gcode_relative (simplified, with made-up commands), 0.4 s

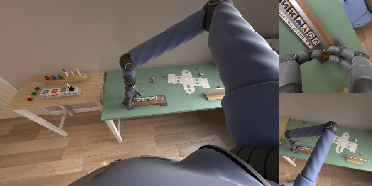R 584 -16 829, -1 0 -100, -75 66 0, 18, tips 0 -21 158, 15 18 159, -15 21 160. Base. Camera 132 -15 1502, 62 -8 -78, -14 -99 0

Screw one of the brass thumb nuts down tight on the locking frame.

G91 G1 X0.8 Y1.4 Z-0.2 A0.1 B0.0 C42.3 S17.8
M100 (middle) 0.0 -1.0 0.1
